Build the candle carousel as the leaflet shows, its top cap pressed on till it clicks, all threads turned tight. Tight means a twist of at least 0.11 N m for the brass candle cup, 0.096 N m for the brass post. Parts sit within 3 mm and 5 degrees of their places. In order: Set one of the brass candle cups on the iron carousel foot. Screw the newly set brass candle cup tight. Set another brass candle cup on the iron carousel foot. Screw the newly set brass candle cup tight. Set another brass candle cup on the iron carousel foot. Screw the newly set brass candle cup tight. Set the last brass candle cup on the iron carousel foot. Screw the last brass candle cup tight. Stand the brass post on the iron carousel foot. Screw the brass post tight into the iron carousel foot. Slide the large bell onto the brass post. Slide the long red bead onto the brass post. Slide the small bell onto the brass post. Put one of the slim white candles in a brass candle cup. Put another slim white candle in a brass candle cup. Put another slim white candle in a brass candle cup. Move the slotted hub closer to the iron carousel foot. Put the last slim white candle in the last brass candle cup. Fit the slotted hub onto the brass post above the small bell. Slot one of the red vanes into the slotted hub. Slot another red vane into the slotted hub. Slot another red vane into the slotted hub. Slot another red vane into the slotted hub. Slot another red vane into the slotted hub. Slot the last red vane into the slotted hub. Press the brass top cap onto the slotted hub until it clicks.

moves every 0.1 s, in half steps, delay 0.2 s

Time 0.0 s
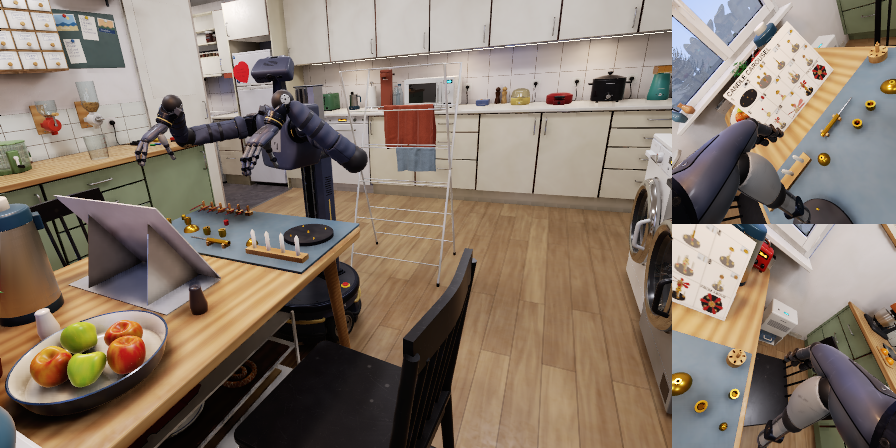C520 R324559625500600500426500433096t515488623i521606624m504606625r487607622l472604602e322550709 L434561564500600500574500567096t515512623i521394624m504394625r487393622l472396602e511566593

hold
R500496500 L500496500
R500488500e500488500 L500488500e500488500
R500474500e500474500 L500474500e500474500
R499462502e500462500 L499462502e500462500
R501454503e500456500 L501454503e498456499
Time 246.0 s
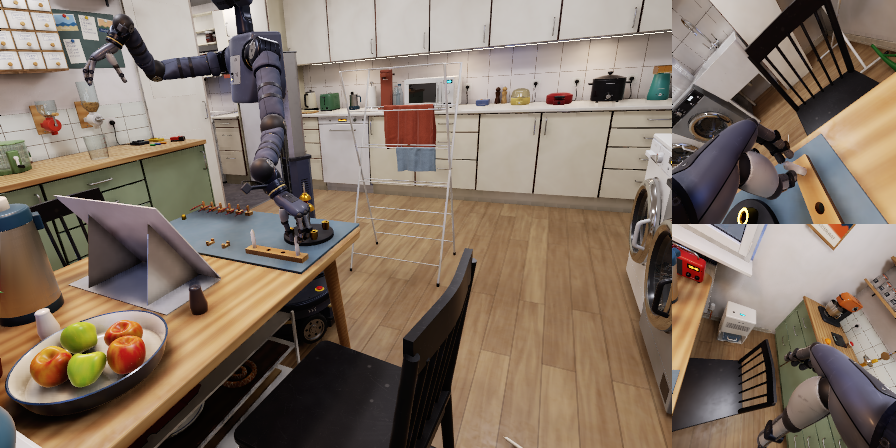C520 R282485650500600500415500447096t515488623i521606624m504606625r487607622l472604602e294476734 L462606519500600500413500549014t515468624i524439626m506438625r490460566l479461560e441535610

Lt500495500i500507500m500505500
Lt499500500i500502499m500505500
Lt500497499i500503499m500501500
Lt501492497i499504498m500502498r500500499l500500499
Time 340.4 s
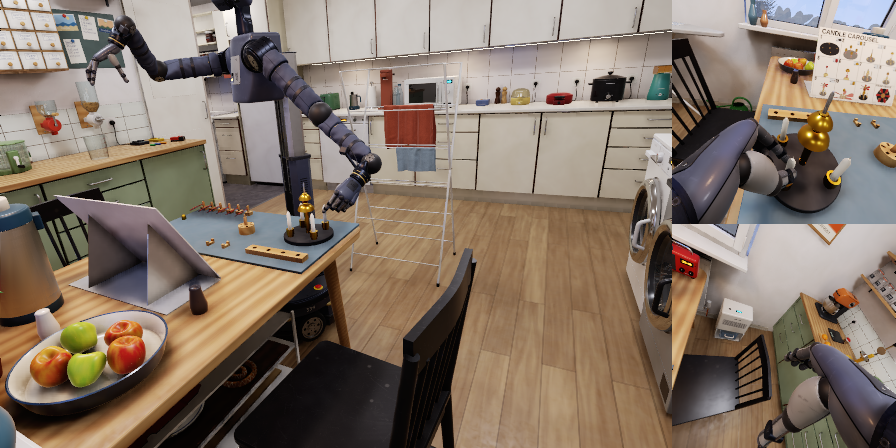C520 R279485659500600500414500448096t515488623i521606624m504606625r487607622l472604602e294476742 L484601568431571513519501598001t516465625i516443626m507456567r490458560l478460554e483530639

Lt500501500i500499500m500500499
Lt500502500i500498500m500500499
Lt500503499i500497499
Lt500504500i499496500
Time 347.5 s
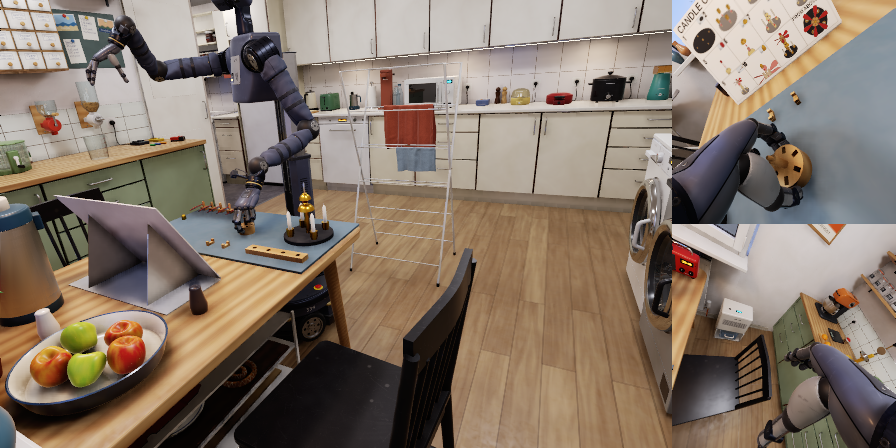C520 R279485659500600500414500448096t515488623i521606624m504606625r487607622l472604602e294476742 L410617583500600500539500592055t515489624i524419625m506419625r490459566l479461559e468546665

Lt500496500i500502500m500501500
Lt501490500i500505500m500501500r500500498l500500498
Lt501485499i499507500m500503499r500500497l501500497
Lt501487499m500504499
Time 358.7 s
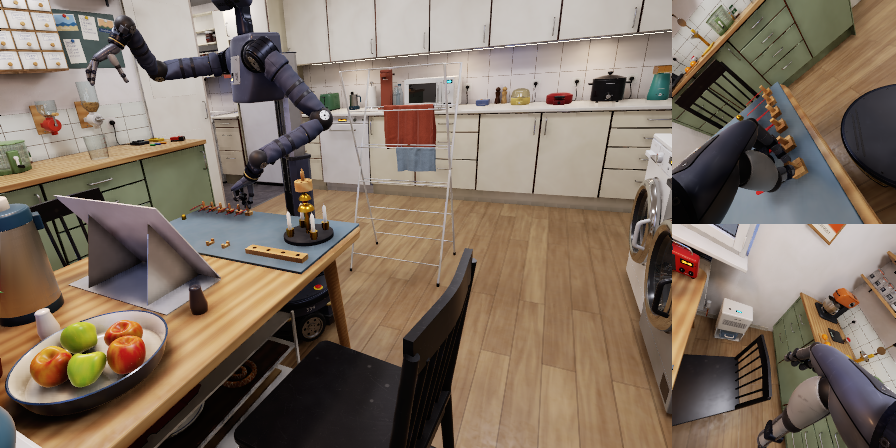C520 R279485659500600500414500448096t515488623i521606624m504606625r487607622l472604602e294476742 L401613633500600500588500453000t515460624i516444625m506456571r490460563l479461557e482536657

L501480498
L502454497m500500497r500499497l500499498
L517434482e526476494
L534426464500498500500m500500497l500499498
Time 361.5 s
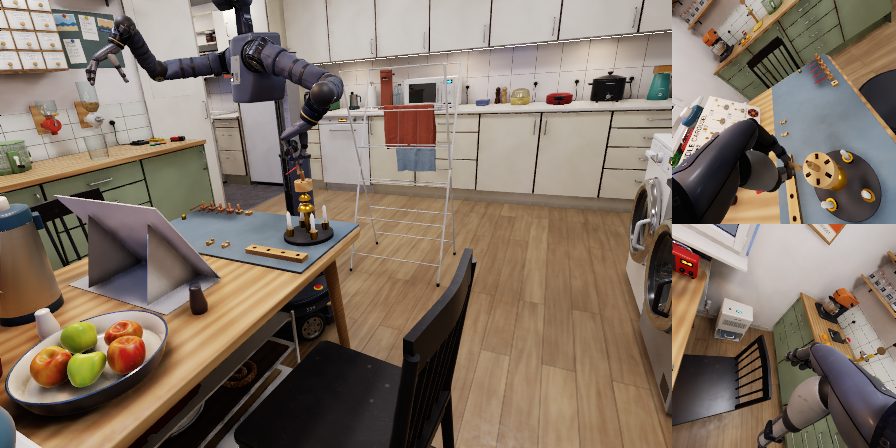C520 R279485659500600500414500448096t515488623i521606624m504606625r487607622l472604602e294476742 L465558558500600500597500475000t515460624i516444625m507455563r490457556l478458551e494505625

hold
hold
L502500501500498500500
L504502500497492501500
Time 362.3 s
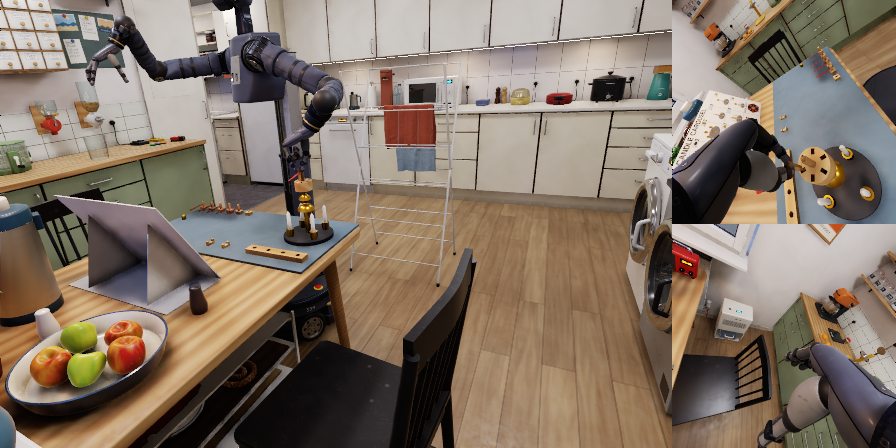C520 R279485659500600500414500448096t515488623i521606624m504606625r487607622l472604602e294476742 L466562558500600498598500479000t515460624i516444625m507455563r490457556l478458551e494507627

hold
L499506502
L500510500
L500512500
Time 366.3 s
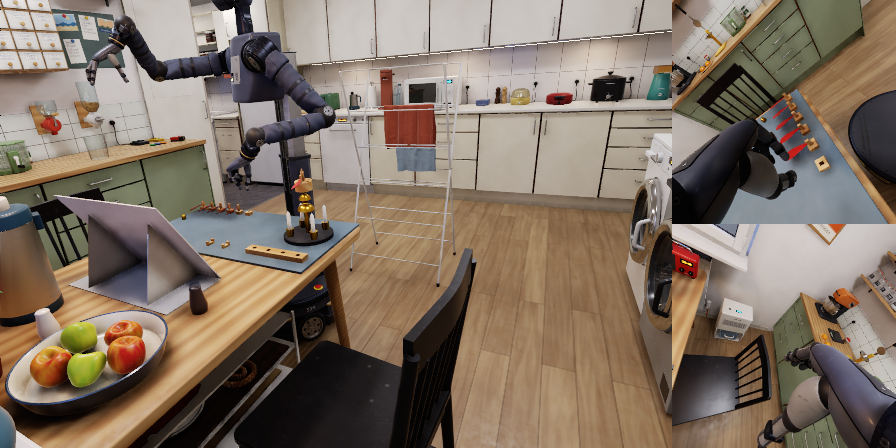C520 R279485659500600500414500448096t515488623i521606624m504606625r487607622l472604602e294476742 L398594629500600500589500455007t515468625i516438625m506456574r490459566l479461560e483535658

L465538538500504500500
L477538524
L489538512e482514513
L497526505
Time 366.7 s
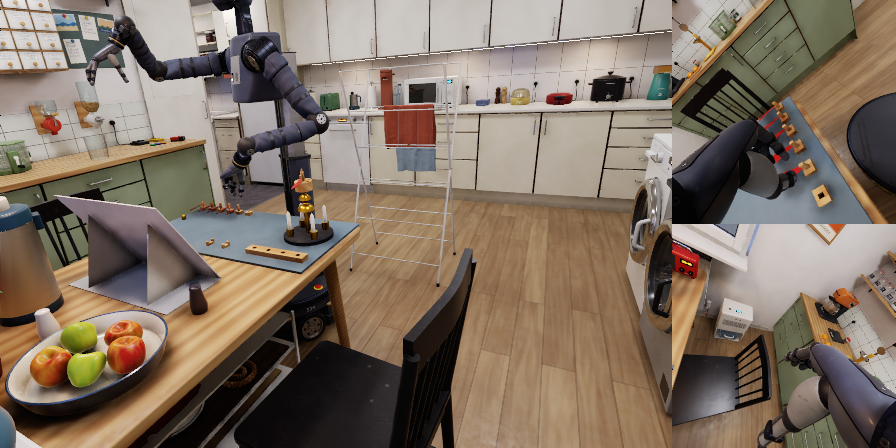C520 R279485659500600500414500448096t515488623i521606624m504606625r487607622l472604602e294476742 L391602638500600500588500452007t515468625i516438625m506456574r490459566l479461560e478539660

hold
hold
hold
L500510500500498500500
L500522500
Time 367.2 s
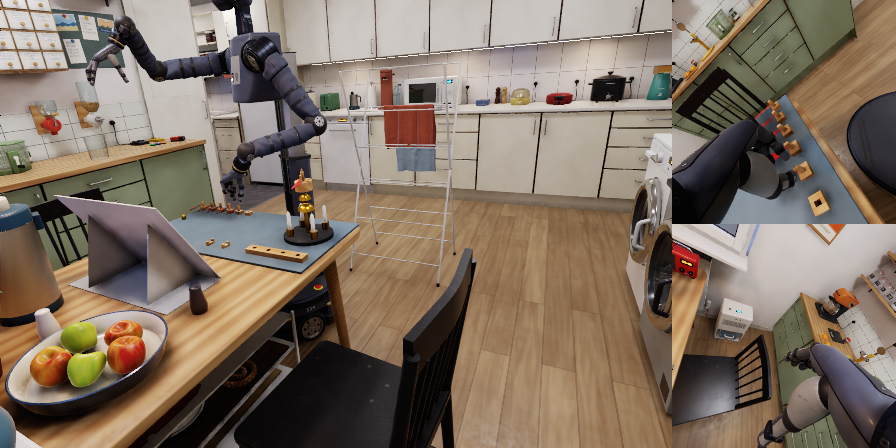C520 R279485659500600500414500448096t515488623i521606624m504606625r487607622l472604602e294476742 L390606639500600500588500452007t515468625i516438625m506456574r490459566l479461560e476541662

L500528500500498500500
L498526499t500495500i500504500
L498520499t500494500
L499512502t500494500i500505500
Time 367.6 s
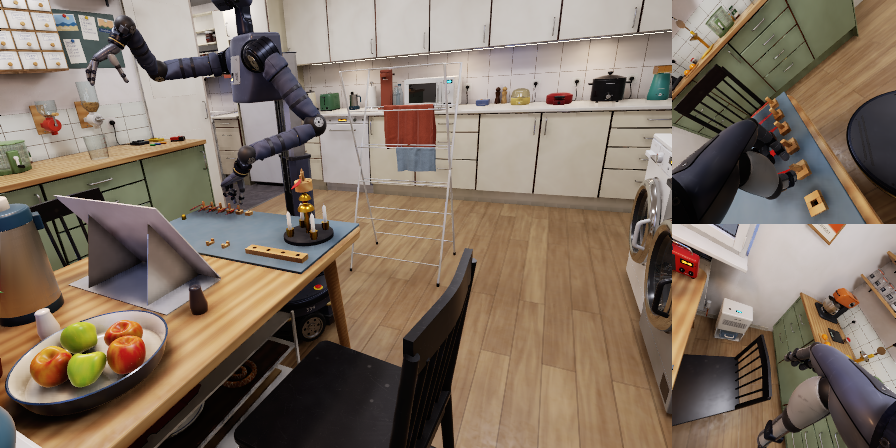C520 R279485659500600500414500448096t515488623i521606624m504606625r487607622l472604602e294476742 L390610638500600500588500453007t515468625i516438625m506456574r490459566l479461560e475542662

Lt500495500i500505500
Lt500495500i500505500
Lt500497500i500503500
Lt501495498i501505498m500500499r500500499l500500499
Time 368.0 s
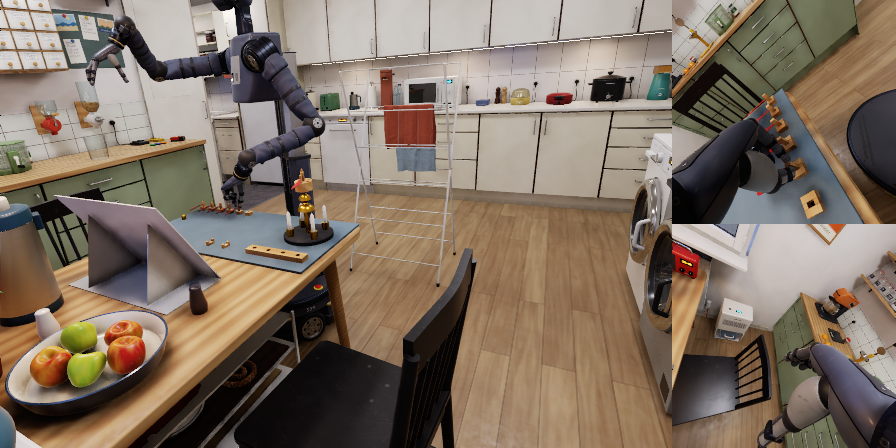C520 R279485659500600500414500448096t515488623i521606624m504606625r487607622l472604602e294476742 L389613638500600500588500453000t515462625i516443626m506456574r490459566l479461560e474542662

Lt501491496i501509496m501500497r500500497l501500497
hold
Lt501490497i502509497m500500497r500500497l501499497
Lm500500497r500500497l501499497
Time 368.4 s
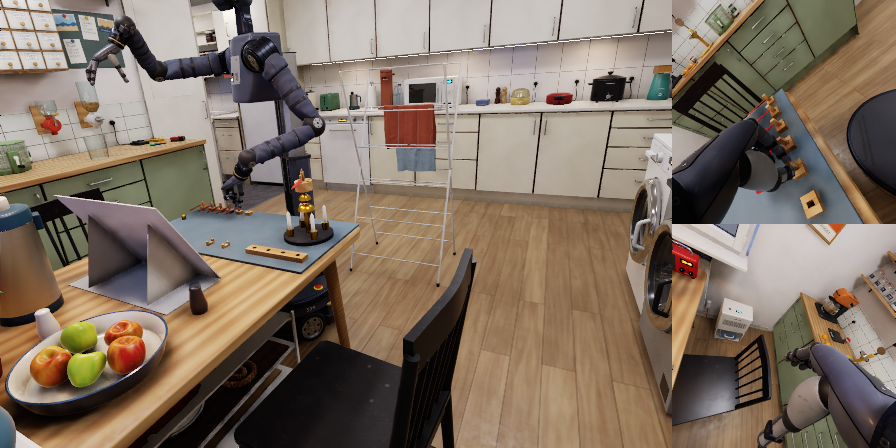C520 R279485659500600500414500448096t515488623i521606624m504606625r487607622l472604602e294476742 L389613639500600500588500453000t515461625i516444625m506456573r490459565l479461558e474542662

Lm500500497
Lm500500497r500500497l500500498
L501496498
L501472498m500500497r500499497l500500498
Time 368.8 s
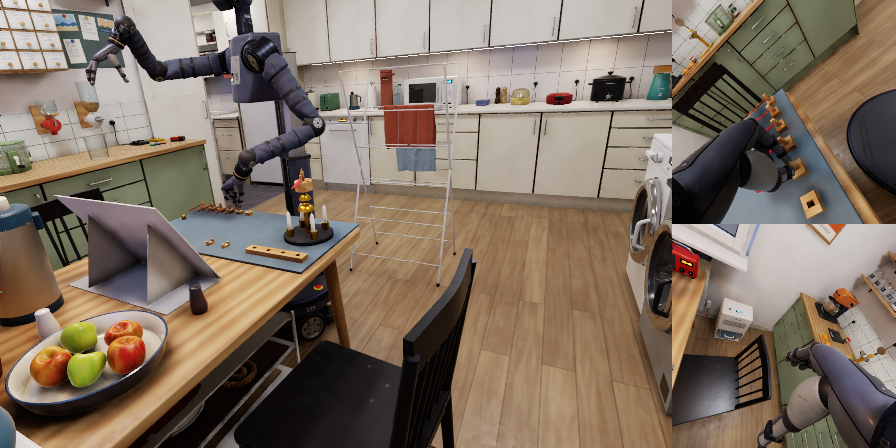C520 R279485659500600500414500448096t515488623i521606624m504606625r487607622l472604602e294476742 L389613639500600500588500453000t515460625i517444626m506456569r490460561l479460555e474542662

L506446494500498500500
L523426479500490500500m500500497r500499498l500499498e530480503
L543418460500482500500e541472509
L559422448502472501500m500499498r499499498l500499499
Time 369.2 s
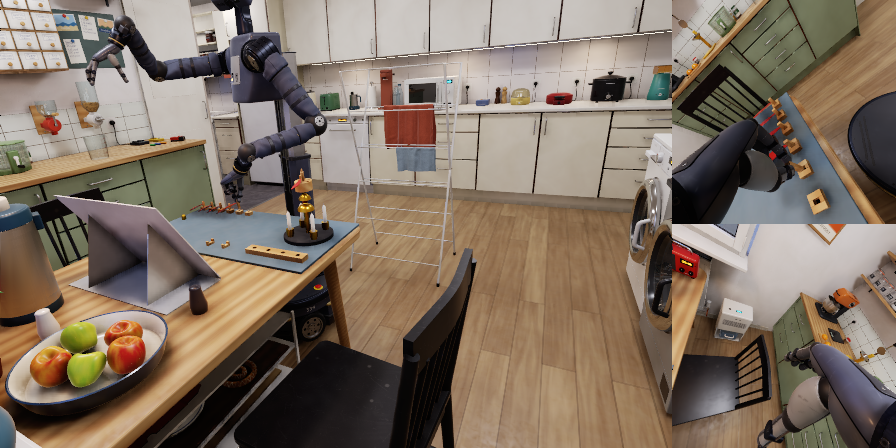C520 R279485659500600500414500448096t515488623i521606624m504606625r487607622l472604602e294476742 L390605637500600500589500454000t515460624i517444626m506456565r490459558l479460552e476541662

L567432441502466501500
L570438436500464500500
L571438434501464498500e534468517
L571440434501466498500e527472517
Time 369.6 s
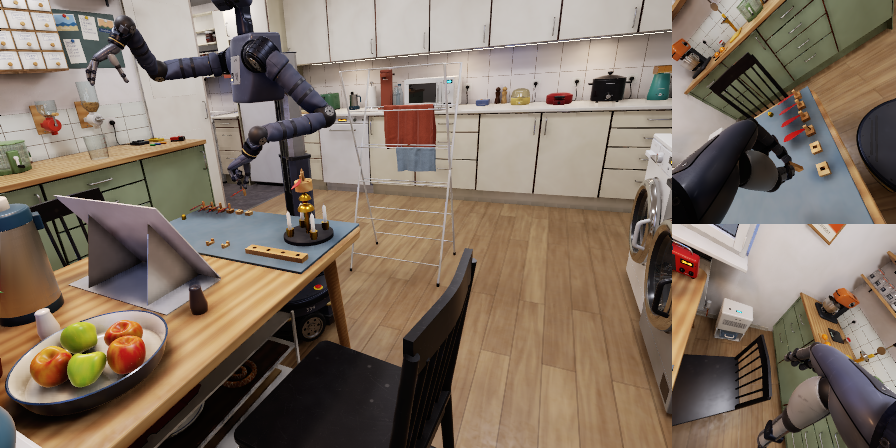C520 R279485659500600500414500448096t515488623i521606624m504606625r487607622l472604602e294476742 L403589626499600500597501474000t515460624i517444626m506455563r490458556l478459551e486534664

L571442434500466500500
L572442432498464499500
L575444432498464499500
L575446432500464500500
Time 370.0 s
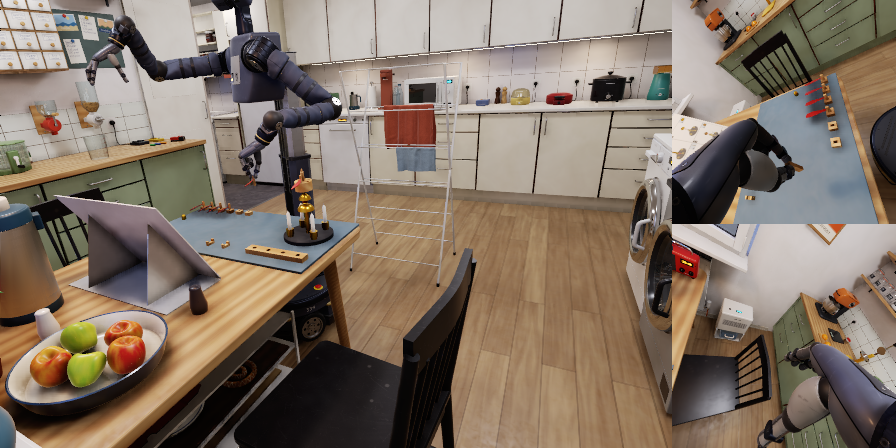C520 R279485659500600500414500448096t515488623i521606624m504606625r487607622l472604602e294476742 L418576612499600500600501499000t515460624i517444626m506455563r490458556l478459551e492527667

L575450432500464500500
L576452430501466498500e508492490
L576454428501468498500t502491497r500499500l500499500e491514488
L575456427500468500500e490514481
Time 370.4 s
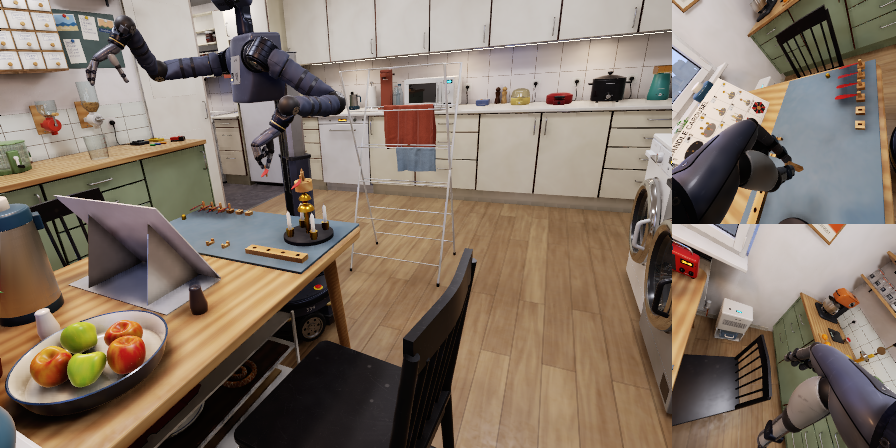C520 R279485659500600500414500448096t515488623i521606624m504606625r487607622l472604602e294476742 L435564595500600500596500528000t515460624i517444626m506455563r490458556l478459551e497522668

L576458428498466499500e500498475
L578460429499466497500
L578462429501466498500
L576468428500464500500
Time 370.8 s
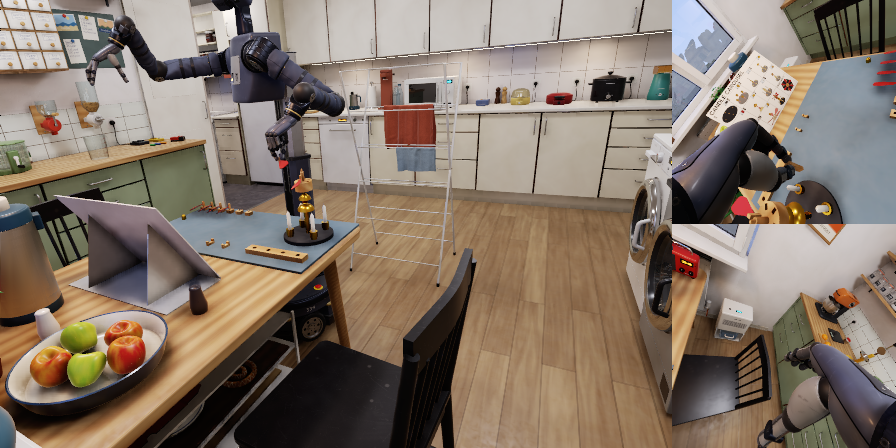C520 R279485659500600500414500448096t515488623i521606624m504606625r487607622l472604602e294476742 L449555581499600500588501548000t515460624i517444626m506455563r490457556l478458551e496523664

L576476430498464499500
L565492440499468497500
L551510453499476497500
L534532468498486499500
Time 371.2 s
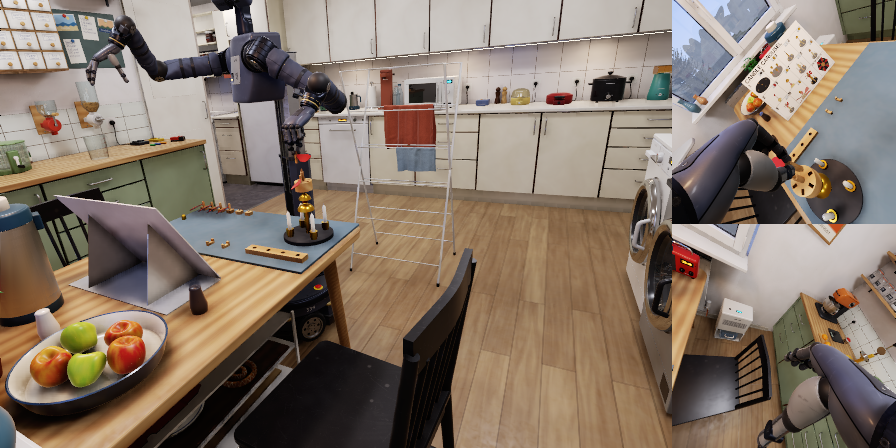C520 R279485659500600500414500448096t515488623i521606624m504606625r487607622l472604602e294476742 L466549566499600500572500569000t515460624i517444626m506455563r490457556l478458551e497520657

L520548481
L509550491
L503544499
L499528502
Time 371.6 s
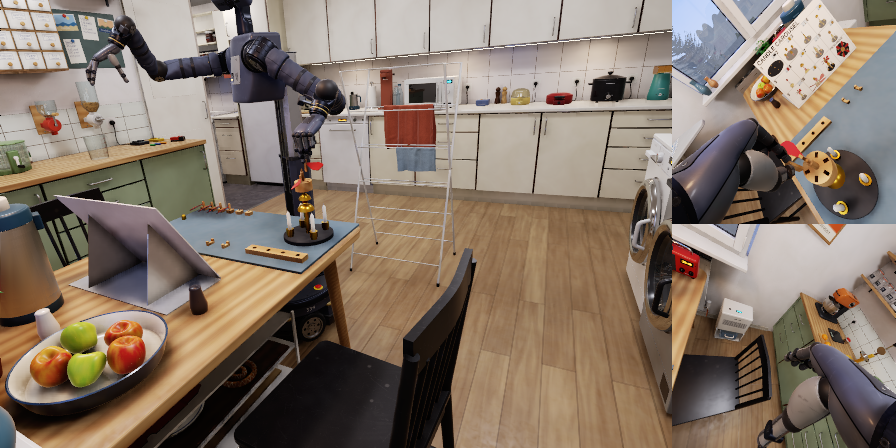C520 R279485659500600500414500448096t515488623i521606624m504606625r487607622l472604602e294476742 L472557560499600500566500575000t515460624i517444626m506455563r490457556l478458551e496521653

hold
hold
hold
L500500500499498497500
L498502499497492496500
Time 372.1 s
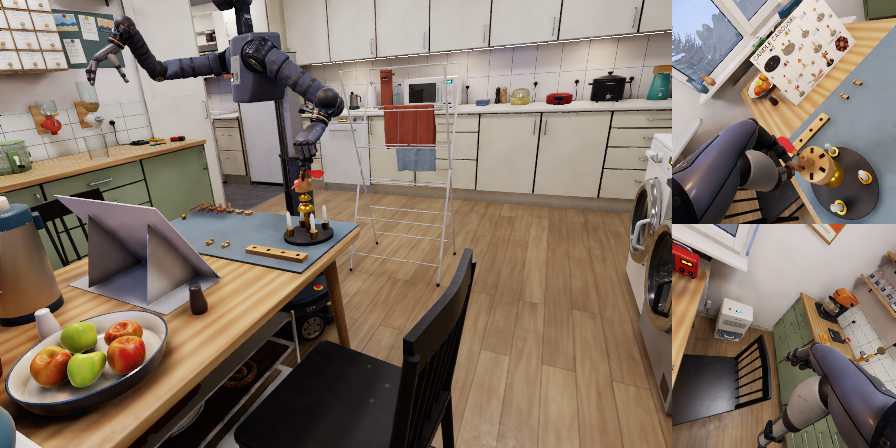C520 R279485659500600500414500448096t515488623i521606624m504606625r487607622l472604602e294476742 L472562560500600500566500575000t515460624i517444626m506455563r490457556l478458551e495523654

L497504498498488495500
L495504497498488495500
L497502498497492496500t503491497
hold
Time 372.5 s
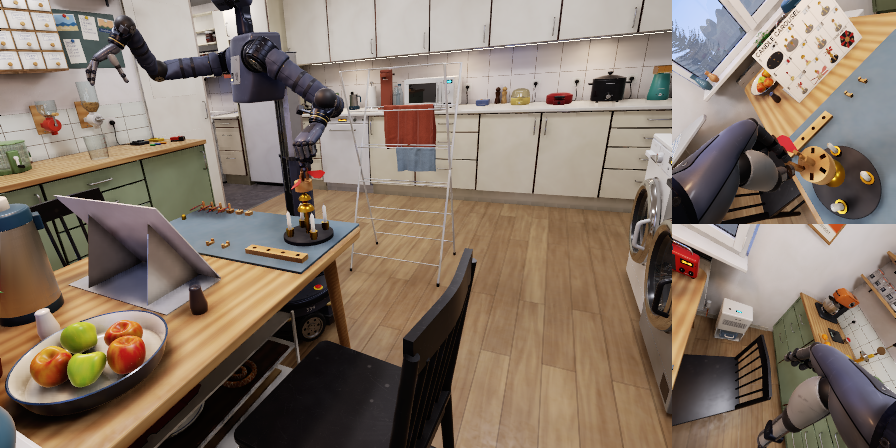C520 R279485659500600500414500448096t515488623i521606624m504606625r487607622l472604602e294476742 L472562559502600499562499578000t515460624i517444626m506455563r490457556l478458551e494523655

L500502500
L500508500
L500512500
L501512503
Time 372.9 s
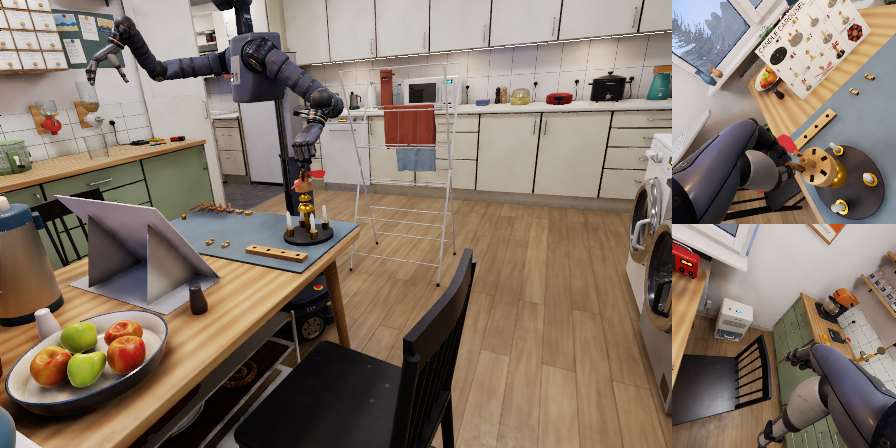C520 R279485659500600500414500448096t515488623i521606624m504606625r487607622l472604602e294476742 L471563559504600498560499580000t516460625i517444626m506455563r490457556l478458551e494524655

L501510503
L500510500
L500512500
L500510500
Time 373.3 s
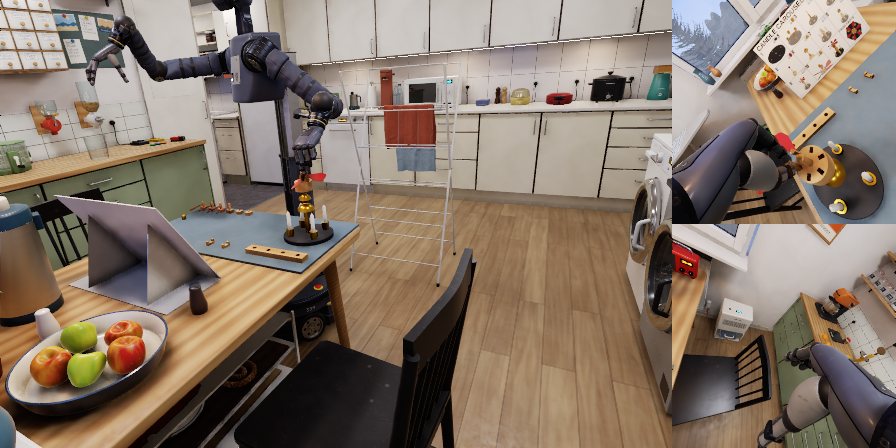C520 R279485659500600500414500448096t515488623i521606624m504606625r487607622l472604602e294476742 L471565559504600498560499580000t516460625i517444626m506455563r490457556l478458551e493525656

hold
hold
hold
L499500502500496500500t500494498i500506498
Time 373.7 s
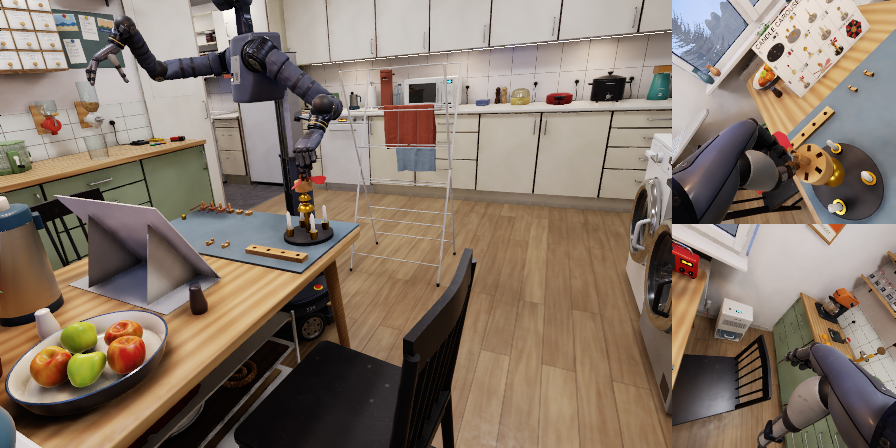C520 R279485659500600500414500448096t515488623i521606624m504606625r487607622l472604602e294476742 L472567559504600498560499580000t516460625i517444626m506455563r490457556l478458551e493525656

L501500503500492500500t500499500i500501500
L502500501t500501500i500499500
Lt501502500i501498500
Lt501503500i500496500
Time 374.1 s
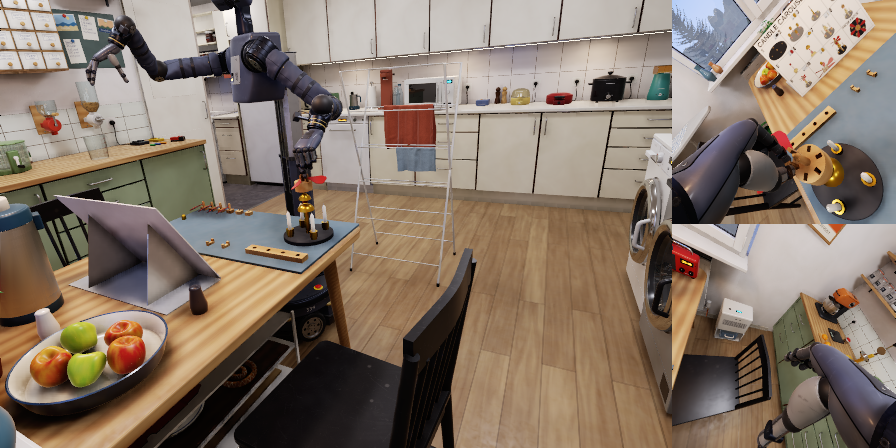C520 R279485659500600500414500448096t515488623i521606624m504606625r487607622l472604602e294476742 L472567560504600498557499582000t516461625i516443626m506455563r490457556l478458551e493526657

L500496500t501504500i500496500
L499474502t500504500i499498500m500500502r500501502l500501501
L492450507500502500500t499504500i499499500m500502504l501502503
L468448528500512500500t499503500i499499500m500502507r500502506l501502506
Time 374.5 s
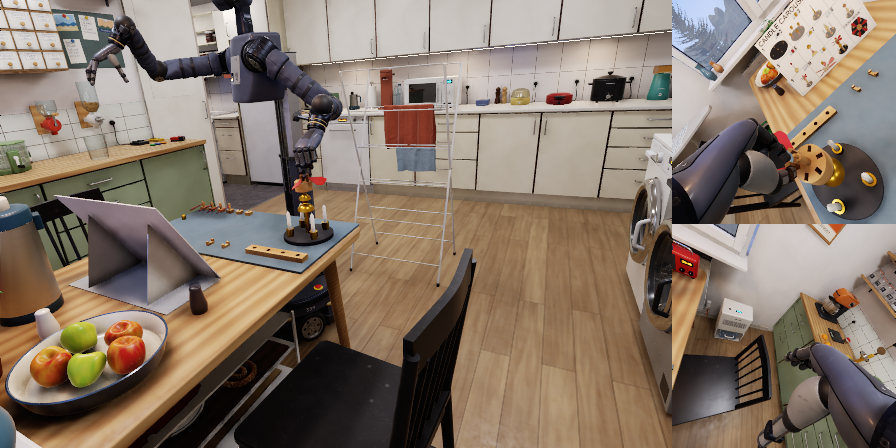C520 R279485659500600500414500448096t515488623i521606624m504606625r487607622l472604602e294476742 L472566559504600498557499582003t517465625i517439626m506455563r490457556l478458551e493526657

L444464551500524500500m500500505r500501504l500500504
L429492566502532501500m500499504l500500502
L422518571502536501500m500500502r500500502l500500502
L420532570501538503500t499500500m500500502
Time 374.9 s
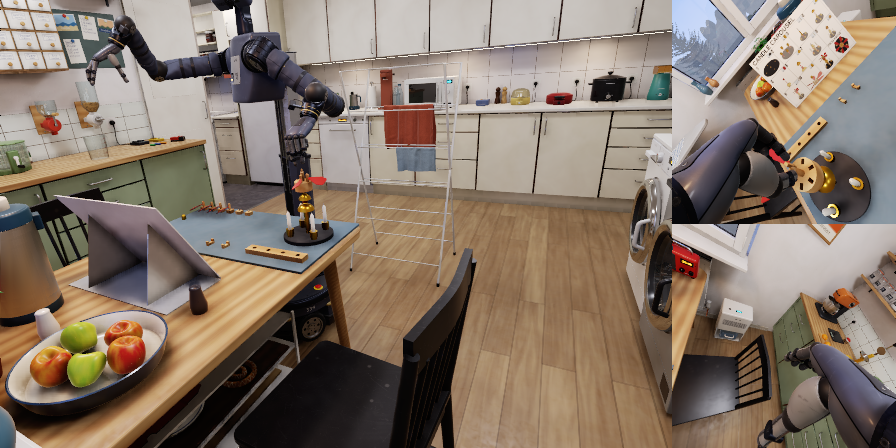C520 R279485659500600500414500448096t515488623i521606624m504606625r487607622l472604602e294476742 L464557567504600497566499575006t516468625i516438626m507456570r490459562l478460556e495523659

L423536569501536503500m500500502r500500502
L423538569502534501500m500500502r500500502l501500501
L423538569502534501500r500500502
L423536569502536501500m500500501
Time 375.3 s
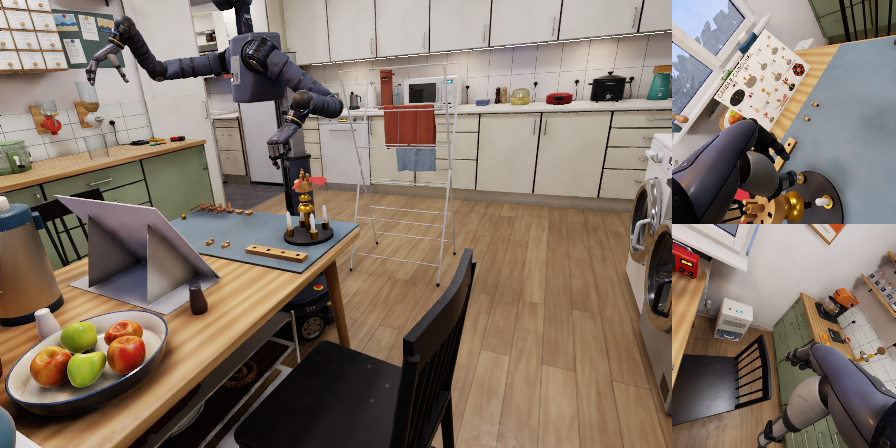C520 R279485659500600500414500448096t515488623i521606624m504606625r487607622l472604602e294476742 L447564582503600497583499555006t515468625i516438626m507456573r490459564l478460558e494525667

L423536569502536501500l500501501
L423538569502534501500
L423538569503534504500e483518509
L423538569503536504500e482520504
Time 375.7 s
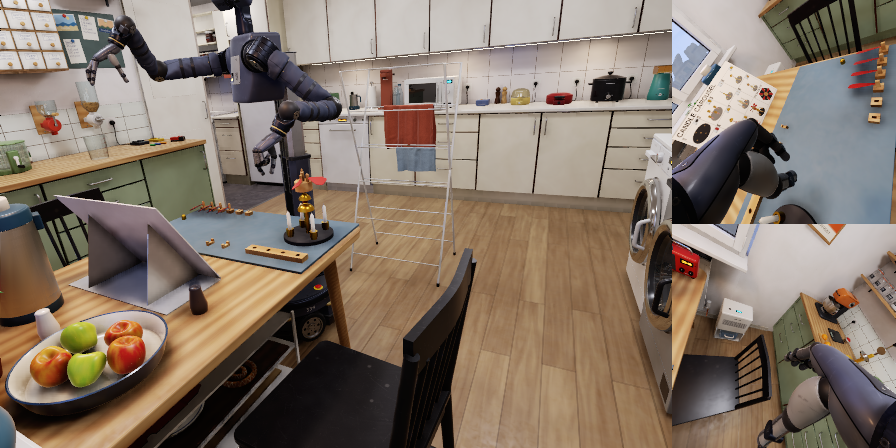C520 R279485659500600500414500448096t515488623i521606624m504606625r487607622l472604602e294476742 L429573599502600497596499529006t515468625i516438626m507456574r490459565l479461559e492527672

L423538569502536501500
L423538569500534500500
L424538567502534501500
L424540567502536501500
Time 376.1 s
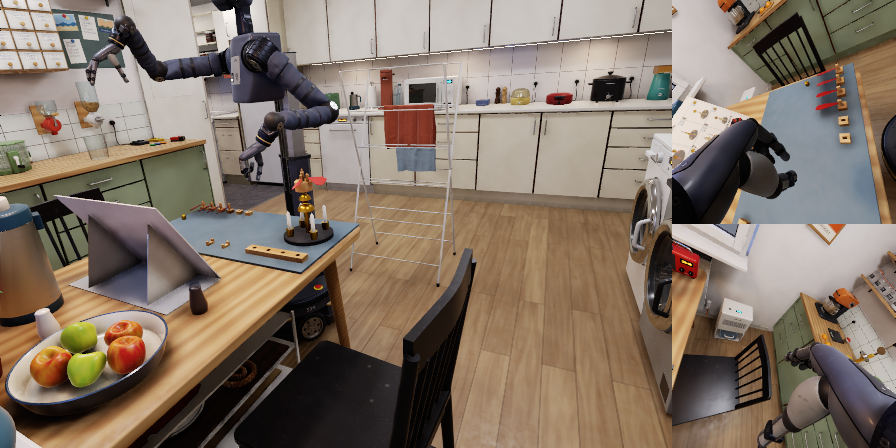C520 R279485659500600500414500448096t515488623i521606624m504606625r487607622l472604602e294476742 L414580612501600498600499506006t515468625i516438626m507456574r490459565l478461559e489531672

L424540567502536501500e466530483
L424540567502534501500
L424540567502534501500
L428540563502536501500
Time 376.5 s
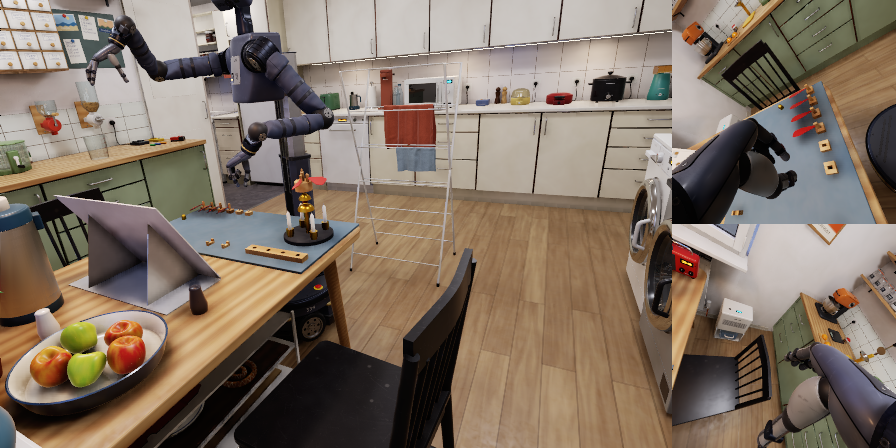C520 R279485659500600500414500448096t515488623i521606624m504606625r487607622l472604602e294476742 L398589627500600499598500480006t515468625i516438626m507456574r490459565l478461559e483536669

L437540556502536501500e453530474
L450538545502526501500e457526487
L460538535502516501500
L476538523
